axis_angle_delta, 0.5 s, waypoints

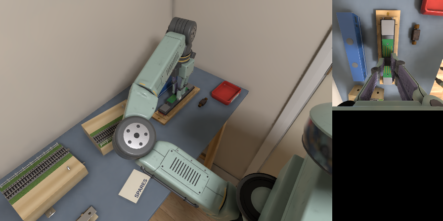R 638 -246 71, 1 0 -100, -100 0 -1, 15. Base. Camera 298 276 636, 41 -54 -74, -79 -61 1

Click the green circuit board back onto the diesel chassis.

position: 0.0 0.0 0.4; rotation: 0.31 0.95 0.05 0.4; gripper: 0.8
base: 0.0 0.0 0.0
